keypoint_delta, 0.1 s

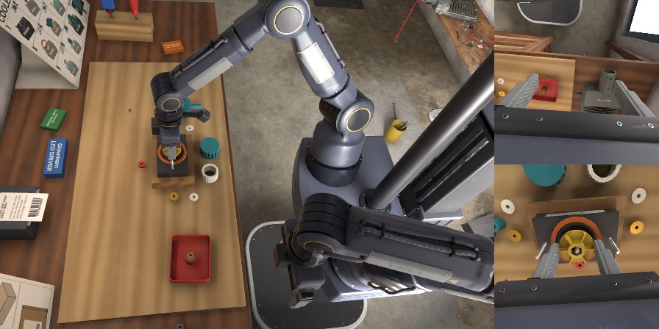R -98 908 607, 0 100 0, 14 0 -99, 51. L 170 714 216, 0 100 0, 12 0 -99, 110. Base. Camera 1013, 11 84 53, 99 -12 0

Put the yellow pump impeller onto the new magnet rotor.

R502502500501499490499499509 B500500500
